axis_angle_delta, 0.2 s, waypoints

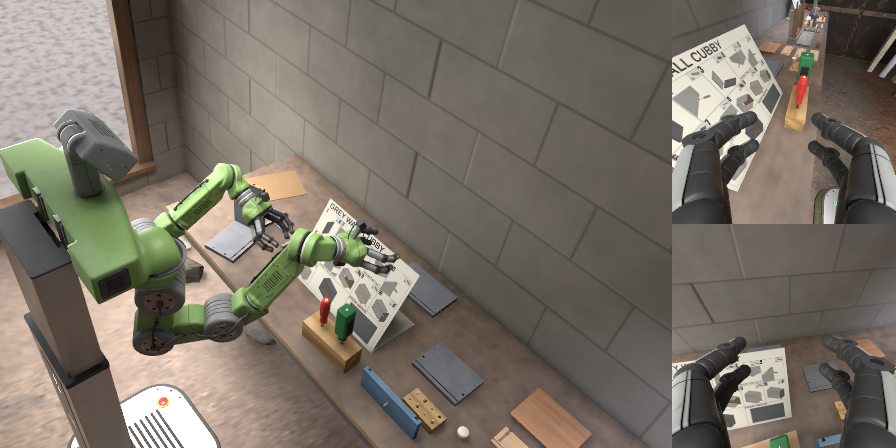R 596 -411 1250, 89 -16 -42, -18 -98 0, 84, tips 19 -50 147, 18 50 146, -18 50 147, -18 -49 147. L 527 -74 1060, 19 -85 -50, -97 -24 4, 60, tips 18 38 147, 18 -38 146, -18 -38 147, -18 38 146. Base. Camera -281 -1110 2340, 52 52 -67, 76 -65 8

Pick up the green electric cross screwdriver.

right position: 0.0 0.0 0.0; rotation: 0.25 -0.11 0.96 0.1; gripper: 8.4; thumb: 0.0 0.0 0.0; index: 0.0 0.0 0.0; middle: 0.0 0.0 0.0; ring: 0.0 0.0 0.0
left position: 0.2 -7.1 0.0; rotation: -0.30 -0.29 -0.91 4.9; gripper: 6.0; thumb: 0.0 0.0 0.0; index: 0.0 0.0 0.0; middle: 0.0 0.0 0.0; ring: 0.0 0.0 0.0
base: 0.0 0.0 0.0
